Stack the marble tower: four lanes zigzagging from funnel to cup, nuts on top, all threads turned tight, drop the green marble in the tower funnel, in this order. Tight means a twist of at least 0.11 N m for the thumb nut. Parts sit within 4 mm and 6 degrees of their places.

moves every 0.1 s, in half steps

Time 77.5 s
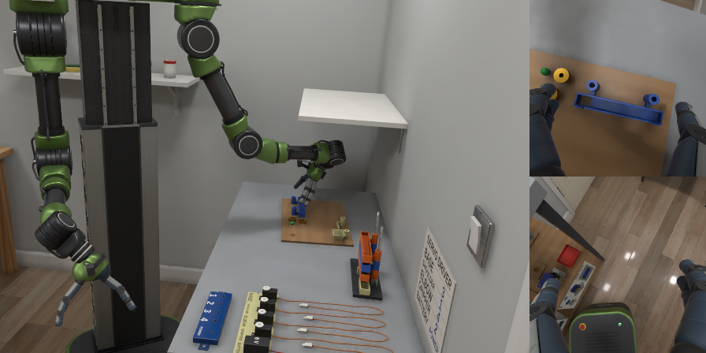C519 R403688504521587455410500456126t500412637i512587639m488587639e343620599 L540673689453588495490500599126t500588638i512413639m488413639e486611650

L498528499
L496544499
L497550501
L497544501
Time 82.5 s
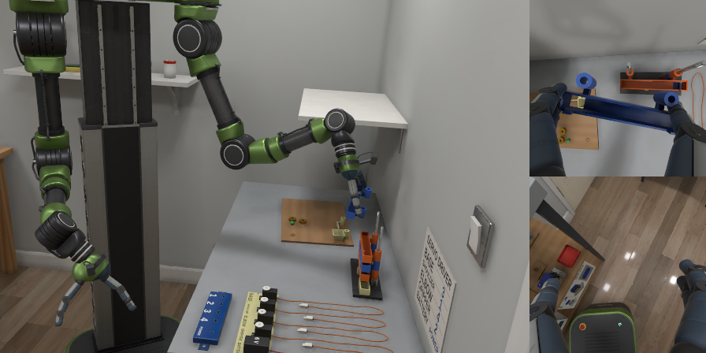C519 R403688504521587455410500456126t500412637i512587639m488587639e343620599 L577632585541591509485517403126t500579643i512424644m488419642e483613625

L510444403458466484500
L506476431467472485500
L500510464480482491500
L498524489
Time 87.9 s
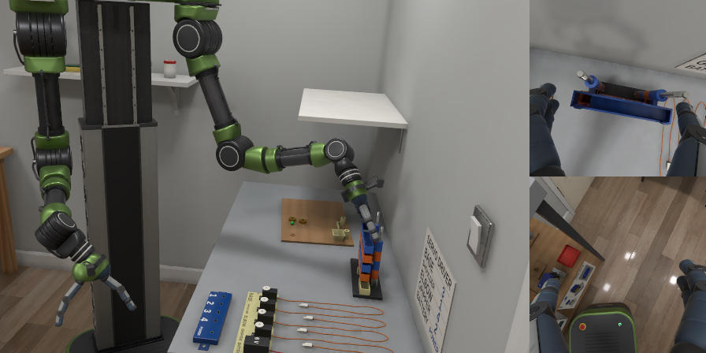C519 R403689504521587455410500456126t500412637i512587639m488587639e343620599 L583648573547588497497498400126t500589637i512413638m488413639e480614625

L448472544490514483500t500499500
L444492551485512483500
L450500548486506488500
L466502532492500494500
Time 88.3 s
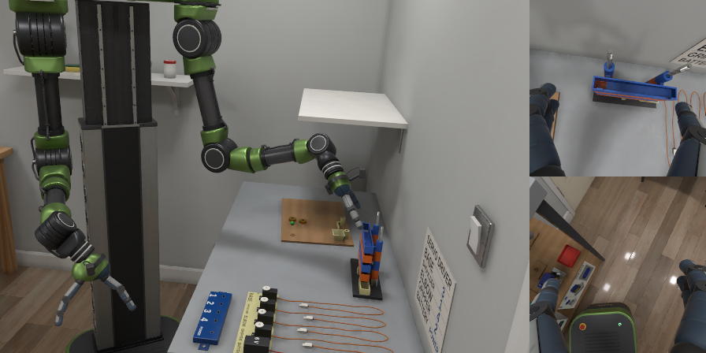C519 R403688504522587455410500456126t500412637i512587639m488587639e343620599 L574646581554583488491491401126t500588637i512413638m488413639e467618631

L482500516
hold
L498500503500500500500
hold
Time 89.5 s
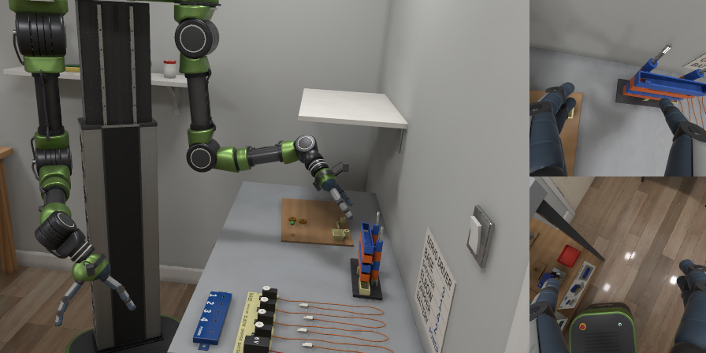C519 R403688504522587455410500456126t500412637i512587639m488587639e343620599 L571649604564575482490486402115t500567646i512434647m488435647e453621638

L496550606505500503500t500488500i500512500m500511500
L499556601509502511500t500488500i500512500m500511500
L500558599513502516500t500489500i500512500m500511500
L498558588512502518500t500488500i500512500m500512500
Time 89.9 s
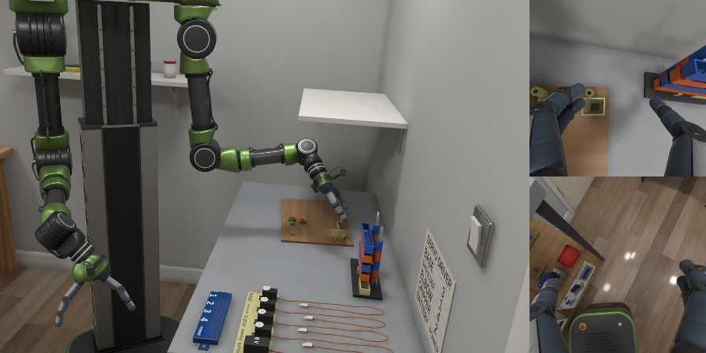C519 R403689504522587455410500456126t500412637i512587639m488587639e343620599 L571660622559580486489490401087t500553646i512449647m488448647e454620639

L497558575510502517500t500488500i500512500m500511500
L496554548508502510500t500497500i500503500m500502500
L496550524505500506500t500490499i500508500m500508500
L497536508t500499500i500501500m500501500
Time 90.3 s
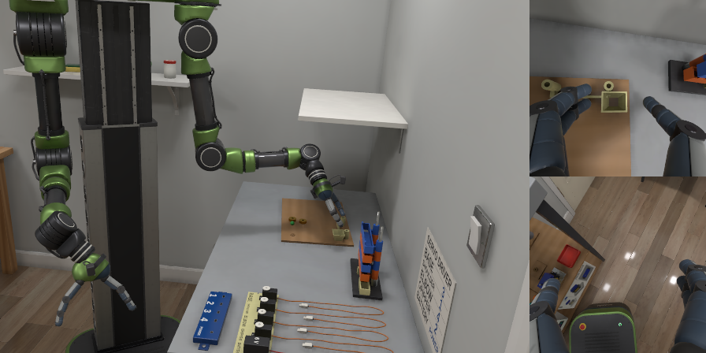C519 R403688504522587455410500456126t500412637i512587639m488587639e343620599 L571670630554584488489494401069t500543645i512457647m488456647e458620640

L499518502t500490499i500508500m500508500
L499506502t500501500i500501500m500501500
hold
L497500501i500498500
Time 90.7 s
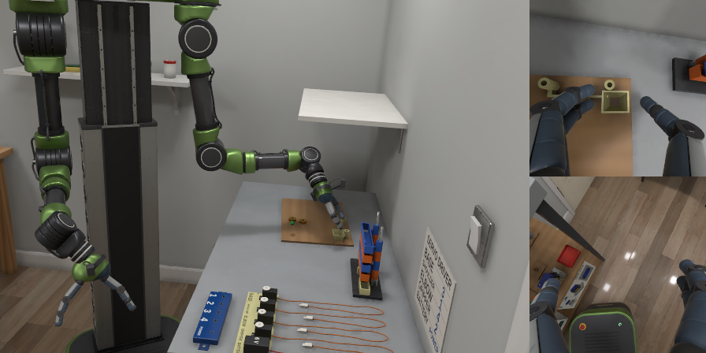C519 R403688504521587455410500456126t500412637i512587639m488587639e343620599 L571671630553584489489494401065t500542645i512460647m488459647e458620640

hold
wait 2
L499512502
L499528502
L499544502
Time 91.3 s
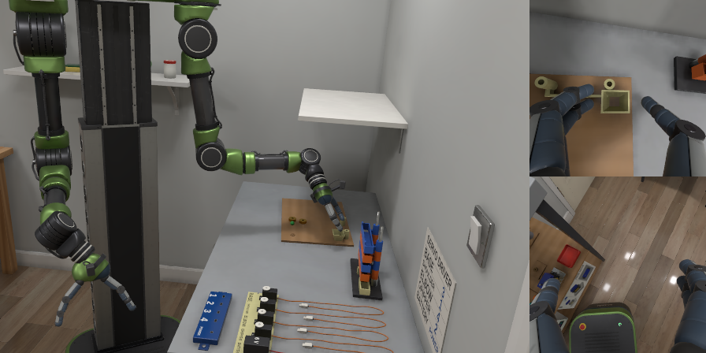C519 R403689504522587455410500456126t500412637i512587639m488587639e343620599 L571674630553584489489494401066t500542645i512459647m488459647e458620640

L497550501
L497544501
L497532501
L497518501
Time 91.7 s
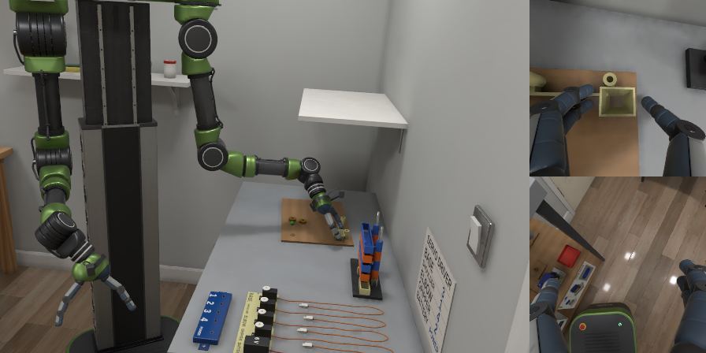C519 R403688504521587455410500456126t500412637i512587639m488587639e343620599 L571682630553584489489494401066t500542645i512459647m488459647e459620640

hold
hold
hold
Lt500496500i500504500m500504500
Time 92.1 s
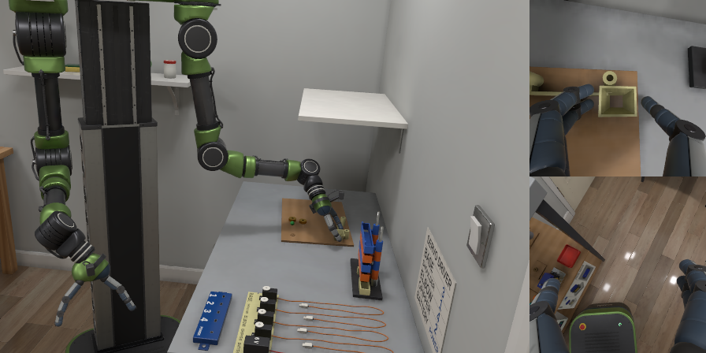C519 R403689504522587455410500456126t500412637i512587639m488587639e343620599 L571683630554584489489494401066t500542645i512459647m488459647e459620640

Lt500488500i500512500m500512500
Lt500488500i500512500
Lt500488500i500512500m500512500
Lt500490500i500511500m500512500
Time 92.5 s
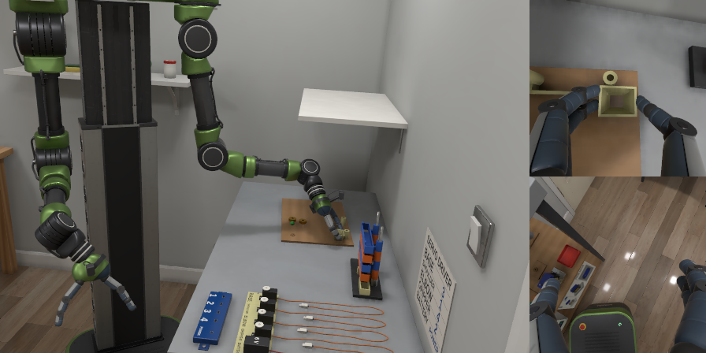C519 R403688504522587455410500456126t500412637i512587639m488587639e343620599 L571683630554584489489495401045t500531646i512469647m488469647e459620640

Lt500498499i500503499m500501499
Lt500494498i500507498m500501499
Lt500489496i500512496m500502498
L499494502m500503499
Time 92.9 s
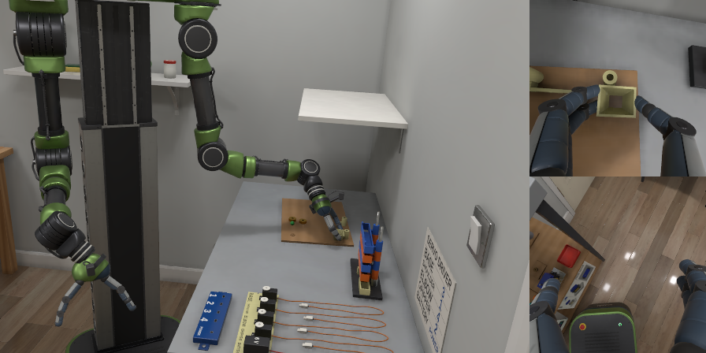C519 R403689504521587455410500456126t500412637i512587639m488587639e343620599 L571683629553584489489494401040t500528644i512469647m488473645e459620640

L499476502t500488497i500514497m500506499
L499454497m500505500
L495432479498500496500i500515497
L488416458497500493500
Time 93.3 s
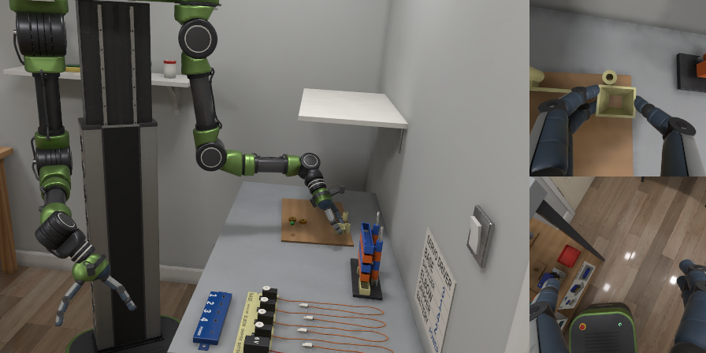C519 R403688504521587455410500456126t500412637i512587639m488587639e343620599 L571675627554583489489494401039t500527644i512469647m488473646e458620640

L483410433500500490500
L477408417499500487500
L475408408499500487500
L474408407498500489500
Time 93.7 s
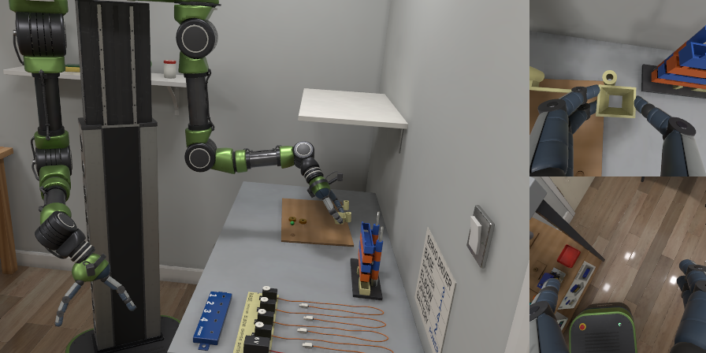C519 R403689504521587455410500456126t500412637i512587639m488587639e343620599 L567659613560579489489494401039t500528644i512469647m488473646e450621638

L478408405497502491500
L480410404497504493500
L486412399
L494418395498506499500
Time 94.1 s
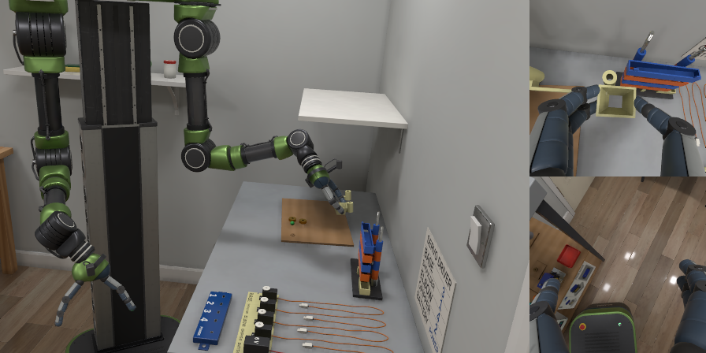C519 R403688504521587455410500456126t500412637i512587639m488587639e343620599 L564643595562577487487494401039t500528644i512469647m488473646e449621638

L503426389499506504500
L510434386500506507500
L515438382500506510500
L516444380500508510500
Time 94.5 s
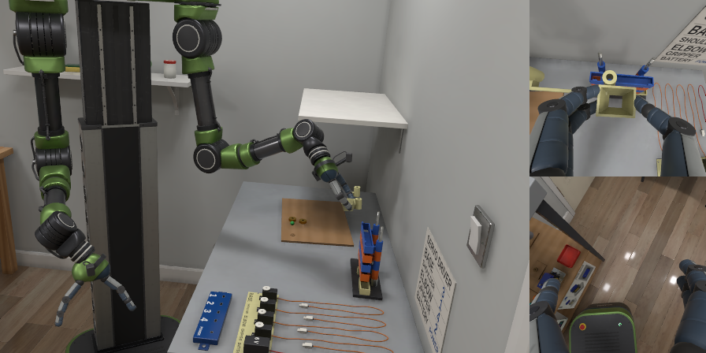C519 R403689504521587455410500456126t500412637i512587639m488587639e343620599 L566632574558580486484494401039t500528644i512469647m488473646e461620633

L517446383502508511500
L517454390502508511500
L512480421
L505510457499504504500
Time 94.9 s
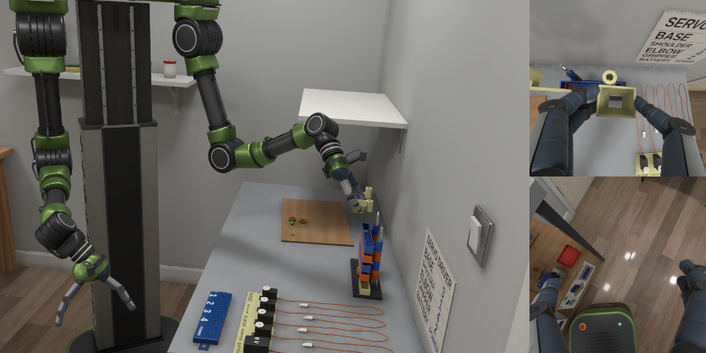C519 R403689504521587455410500456126t500412637i512587639m488587639e343620599 L569626557553583485481494402039t500528644i512469647m488473646e474615623

L498522484
L497516498
L497508501
L499504502
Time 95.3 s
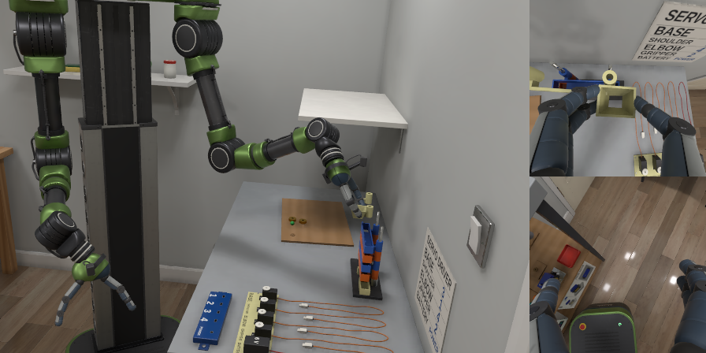C519 R403688504522587455410500456126t500412637i512587639m488587639e343620600 L569629555552584484480494402039t500528644i512469647m488473646e474615622

hold
hold
hold
L513502499502498501500
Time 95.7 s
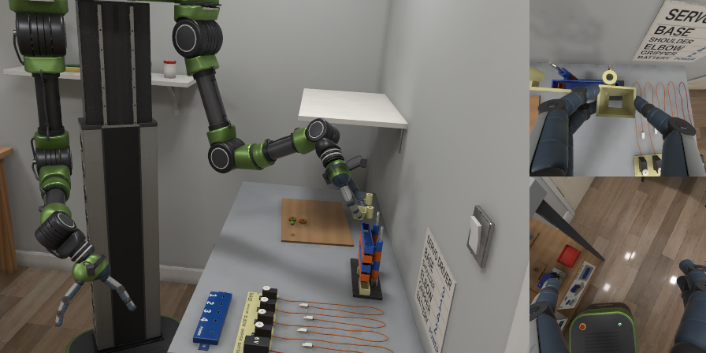C519 R403689504522587455410500456126t500412637i512587639m488587639e343620599 L569630555552584484480494402039t500528644i512469647m488473646e474615622

L528508495503494502500
L546514490504492501500
L552520487504490501500
L541522489504492501500
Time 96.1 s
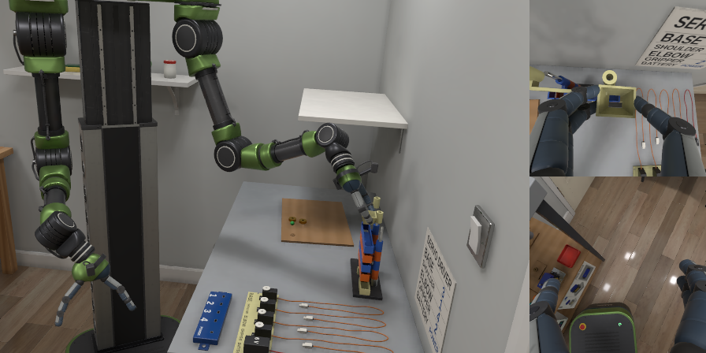C519 R403689504522587455410500456126t500412637i512587639m488587639e343620599 L577633553552585489485496401039t500528644i512469647m488473646e479613619

L523520494
L507516500
L499512502
L496510502
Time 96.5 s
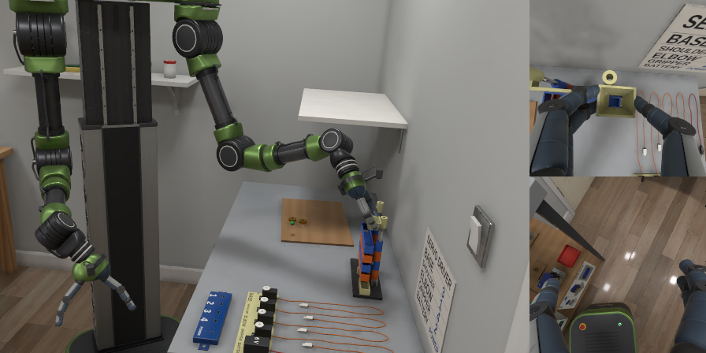C519 R403688504522587455410500456126t500412637i512587639m488587639e343620600 L580636553552585490486497401039t500528644i512469647m488473646e481612618

L497508501
hold
hold
hold
hold
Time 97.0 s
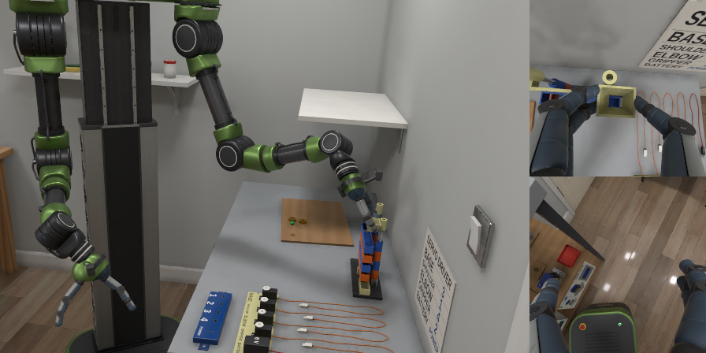C519 R403689504521587455410500456126t500412637i512587639m488587639e343620599 L580637553552585490486497401039t500527644i512469647m488473646e481612618

L498514503
L499530502
L497544501t500490498i500516496
L497544501
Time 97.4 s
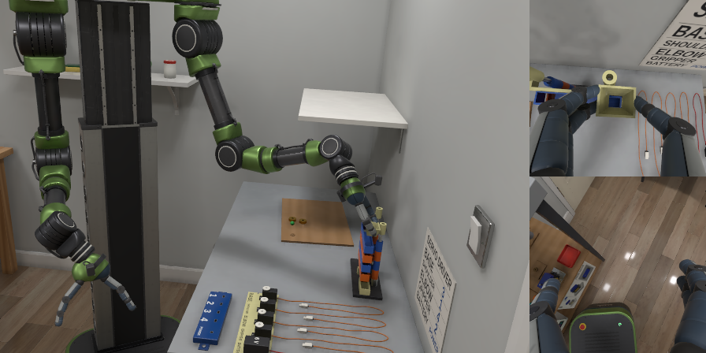C519 R403688504522587455410500456126t500412637i512587639m488587639e343620599 L580642553552585490486497401039t500528644i512469647m488473646e480612619

L497536501
L497526501
hold
hold
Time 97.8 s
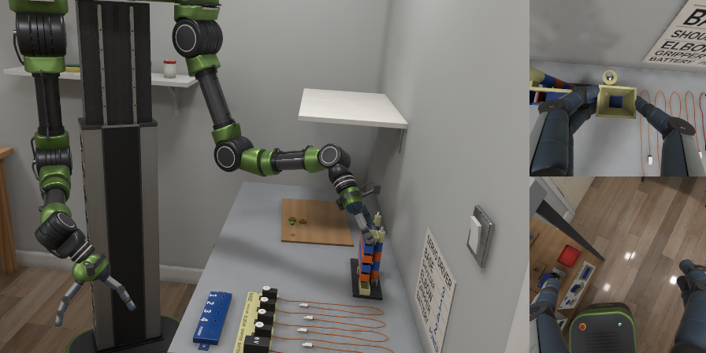C519 R403688504522587455410500456126t500412637i512587639m488587639e343620599 L580647553552585490486497401038t500527644i512470646m488474646e479613619

hold
Lt500492498i500512497
L499500502t500497500i500504500m500501500
Lt500501500i500499500m500499500
Lt500502500i500498500m500498500
Lt500503500i500497500m500496500
Lt500504500i500496500m500495500
Lt500510500i500490500m500490500
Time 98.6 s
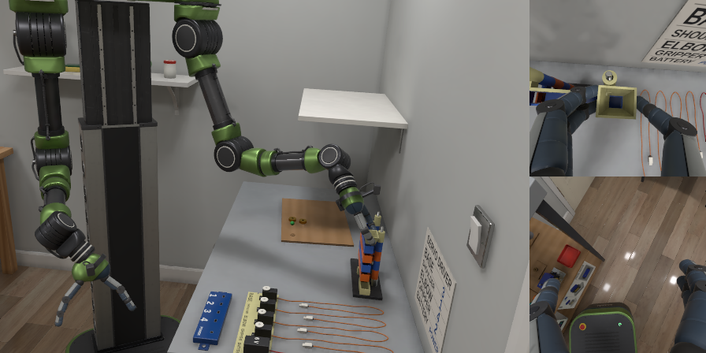C519 R403689504522587455410500456126t500412637i512587639m488587639e343620599 L580647553552585490486497401044t500530645i512468646m488471646e479613619

Li500488500m500491500
Lt500507500i500488500
Lt500503500i500491500
L497494501t500502501
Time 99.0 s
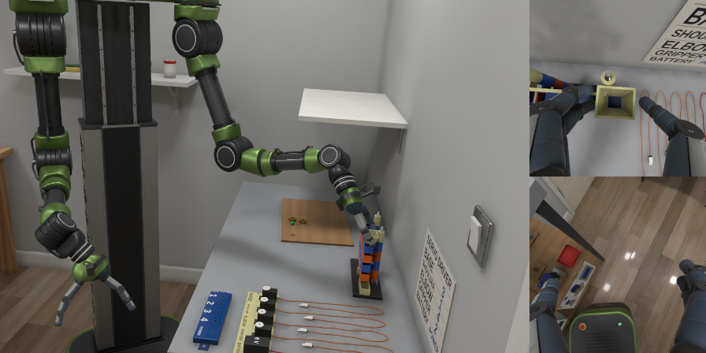C519 R403688504522587455410500456126t500412637i512587639m488587639e343620599 L580647553552585490486497401062t500539645i512457646m488462646e479613619

L497476501m500499501
L497456505503502499500i500498501
L487436520516516498500i500505500
L475428541532534495500i500507500
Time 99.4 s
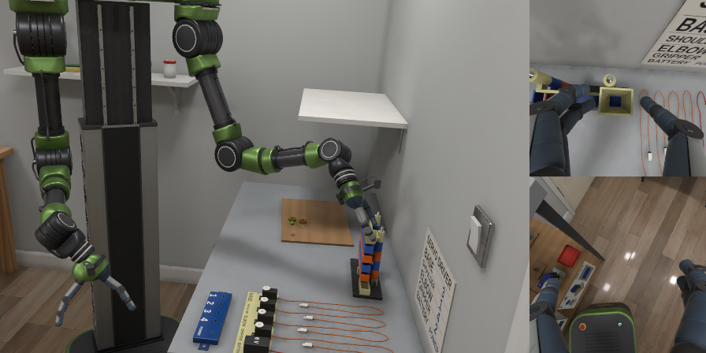C519 R403688504521587455410500456126t500412637i512587639m488587639e343620599 L579643553552585491485498401066t500540645i512454647m488461647e480612619

L461432568553548490500
L453444594566554485500
L452468613572560479500
L457494623572566476500
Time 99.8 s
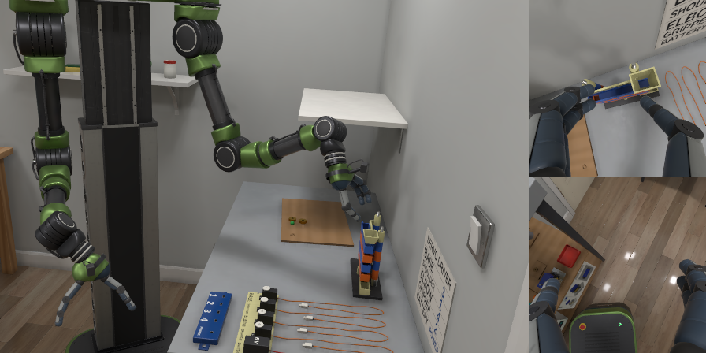C519 R403689504521587455410500456126t500412637i512587639m488587639e343620599 L572631569559581503456536418063t500540646i512460646m488461647e478614621

L466522625566572475500
L476546621557576476500
L485568615548578479500
L491580610537580481500
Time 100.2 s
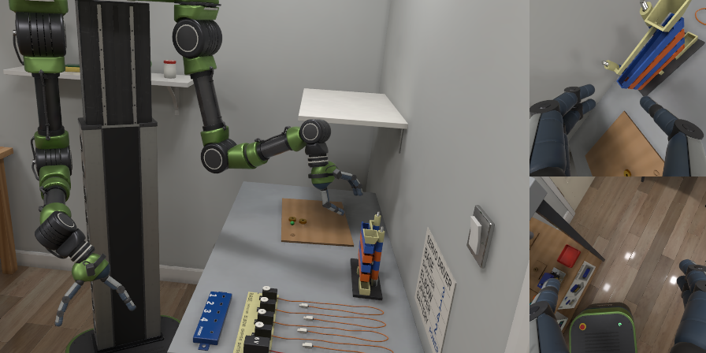C519 R403688504522587455410500456126t500412637i512587639m488587639e343620599 L568636587571570502438564456063t500540646i512460646m488461647e466618630

L494584602526580486500
L495586596518578491500
L493584592514578497500
L491584591512578503500
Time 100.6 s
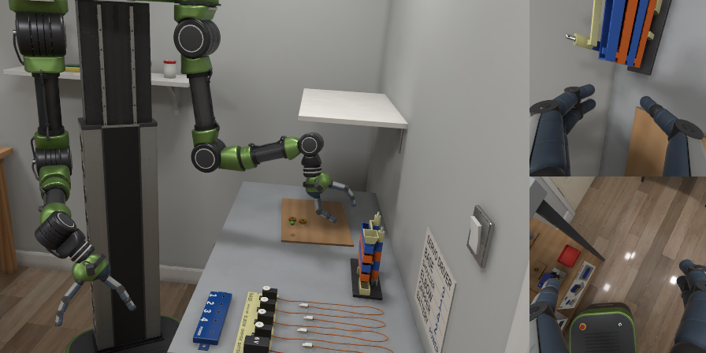C519 R403688504522587455410500456126t500412637i512587639m488587639e343620599 L568653607570566473432574504063t500540646i512460646m488461647e457620636

L490578593513582509500
L485572596516584516500
L475562604523588520500
L466552607529592525500
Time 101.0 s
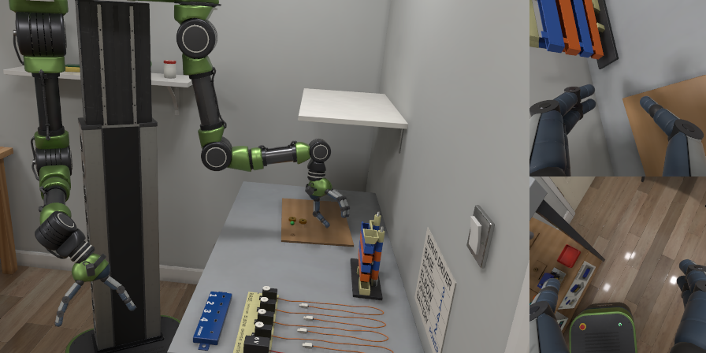C519 R403689504522587455410500456126t500412637i512587639m488587639e343620599 L565667623544574449439566544063t500540646i512460646m488461647e465619639

L454536611542592524500
L444520612551590520500
L434502608559582513500
L428486603562574508500
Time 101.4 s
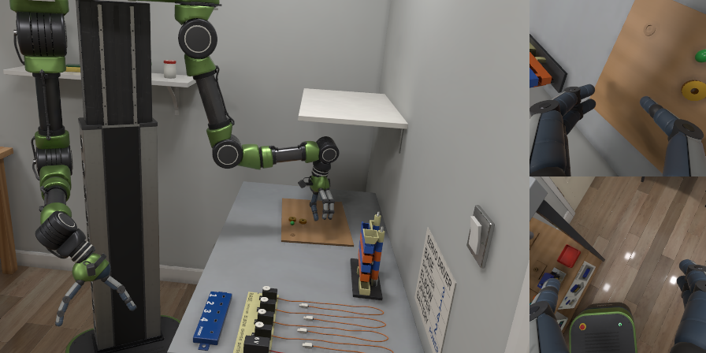C519 R403688504521587455410500456126t500412637i512587639m488587639e343620599 L555672643507591458469542585062t500540646i512460646m488461647e471617641

L424472591564558502500
L427472579560544497500
L451496551542526495500
L475524526
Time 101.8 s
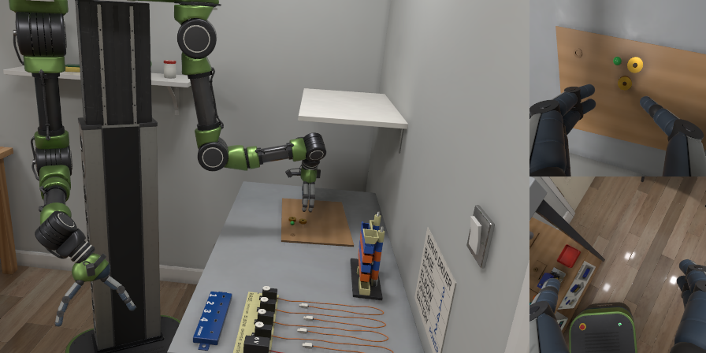C519 R403689504522587455410500456126t500412637i512587639m488587639e343620599 L543669658499600490496510599063t500540646i512460646m488461647e459620639

L493532507
L499524502
L500510500
hold
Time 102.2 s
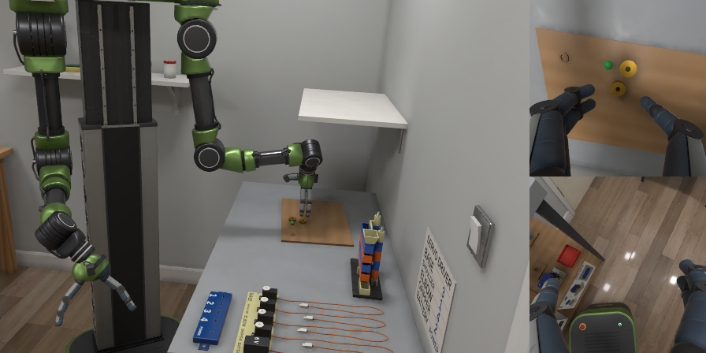C519 R403688504521587455410500456126t500412637i512587639m488587639e343620599 L543674659500600493498507600063t500540646i512460646m488461647e457620639

hold
hold
L498512499t500492500i500508500m500508499
L498528499t500498499i500501500m500501499
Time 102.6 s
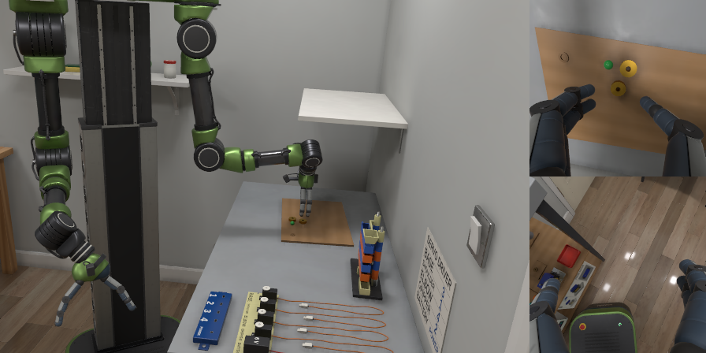C519 R403688504522587455410500456126t500412637i512587639m488587639e343620599 L543675659500600493498507600060t500539646i512462646m488462647e457620639

L498542499t500494499i500505500m500505499
L497548501t500495500i500505500m500505500
L497542501i500505500m500505500
L499530502t500496500i500505500m500504500
